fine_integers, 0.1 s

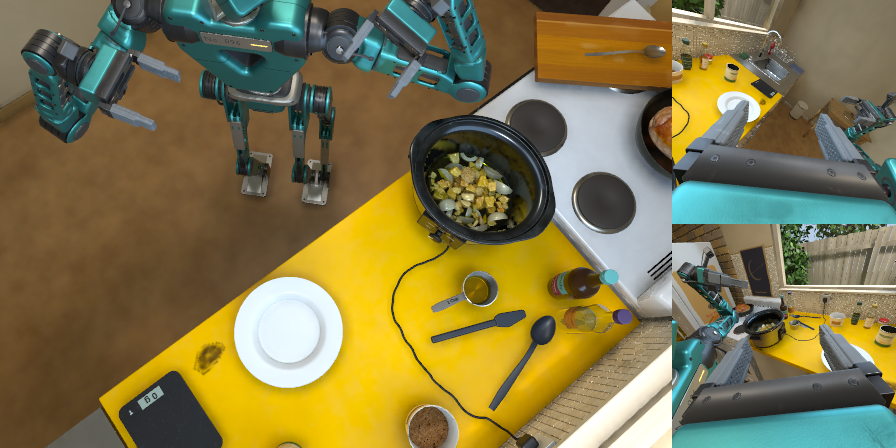R 319 -70 461, 20 97 -15, 98 -20 5, 94. L 228 297 488, 85 -47 -23, -39 -86 33, 94. Camera 691 283 1258, -23 -1 -97, -14 99 2
31853,-7050,46133,-14577,-12478,-13072,9400,22793,29718,48816,21222,-1726,15308,9400

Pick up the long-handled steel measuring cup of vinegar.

31856,-7057,46133,-14576,-12479,-13071,9400,26661,30971,48838,22053,585,13426,9400
